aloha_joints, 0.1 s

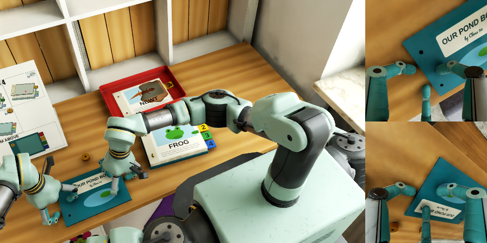R joints 73 -15 -85 74 -139 100 148, 410 234 5, 0 19 -98, 1 98 19, 45, tips 0 -31 133, 26 16 132, -26 15 132. L joints 88 75 -104 105 -108 82 -87, 412 412 3, 0 -19 -98, -1 -98 19, 46, tips 0 31 133, 27 -15 132, -27 -15 132. Torso joints 280. Base. Camera -170 299 977, 56 -28 -78, -45 -89 0
[1.533, 1.313, -1.809, 1.825, -1.892, 1.437, -1.520, 0.32, 0.000, 0.031, 0.133, 0.027, -0.015, 0.132, -0.027, -0.015, 0.132, 1.280, -0.270, -1.488, 1.296, -2.423, 1.752, 2.581, 0.32, 0.000, -0.031, 0.133, 0.026, 0.016, 0.132, -0.026, 0.015, 0.132, 0.280, 0.000, 0.000, 0.000]

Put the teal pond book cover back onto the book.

[1.529, 1.303, -1.807, 1.833, -1.895, 1.434, -1.500, 0.32, 0.000, 0.031, 0.133, 0.027, -0.015, 0.132, -0.027, -0.016, 0.132, 1.279, -0.289, -1.488, 1.271, -2.422, 1.748, 2.577, 0.32, 0.000, -0.031, 0.132, 0.027, 0.016, 0.132, -0.027, 0.016, 0.132, 0.280, 0.000, 0.000, 0.000]
